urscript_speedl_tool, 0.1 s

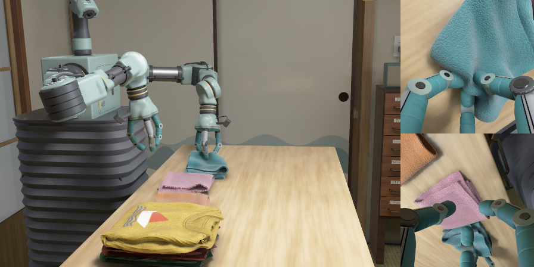R -161 319 1415, 16 98 11, -35 -5 94, 34, tips 0 -25 147, 22 13 147, -22 13 147. L 11 424 1674, -5 96 -26, -18 -27 -95, 9, tips 0 16 144, 10 -5 143, -9 -5 142. Base. Camera 1290, -1 20 98, 100 3 0

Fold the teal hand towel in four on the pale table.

speedl(in_tool([0.000, 0.000, 0.000, 0.00, 0.00, 0.00]), a=5) # right
rq_move(192) # right
set_thumb([0.000, 0.000, 0.000]) # right
set_index([0.000, 0.000, 0.000]) # right
set_middle([0.000, 0.000, 0.000]) # right
speedl(in_tool([-0.004, -0.001, -0.073, 0.10, 0.00, 0.00]), a=5) # left
rq_move(255) # left
set_thumb([0.000, 0.000, 0.000]) # left
set_index([0.000, 0.000, 0.000]) # left
set_middle([0.000, 0.000, 0.000]) # left
set_base([0.000, 0.000, 0.00])
